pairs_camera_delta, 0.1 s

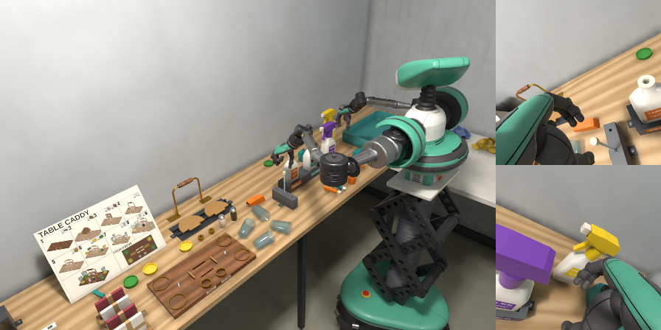R 538 -215 1984, 7 85 53, -39 -46 80, 55, tips 14 11 124, 23 82 126, 6 82 125, -10 40 66, -21 39 60. L 168 -3 1641, 8 84 53, 84 23 -49, 46, tips 15 -17 125, 24 -77 125, 7 -77 125, -10 -40 66, -21 -39 59. Base. Camera 1100, -7 -85 -52

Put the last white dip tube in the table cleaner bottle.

R: position x=+0 y=+0 z=+0 grip=+1 thumb thumb_x=+0 thumb_y=+0 thumb_z=+0 index index_x=+0 index_y=+0 index_z=+0 middle middle_x=+0 middle_y=+0 middle_z=+0 ring ring_x=+0 ring_y=+0 ring_z=+0 little little_x=+0 little_y=+0 little_z=+0 | L: position x=+0 y=+3 z=+2 rotation rx=-0.1 ry=+0.0 rz=+0.0 grip=-2 thumb thumb_x=+0 thumb_y=-4 thumb_z=+0 index index_x=+0 index_y=+2 index_z=+0 middle middle_x=+0 middle_y=+2 middle_z=+0 ring ring_x=+0 ring_y=+0 ring_z=-1 little little_x=+0 little_y=+0 little_z=+0 | base forward=+0 left=+0 turn_left=+0.0
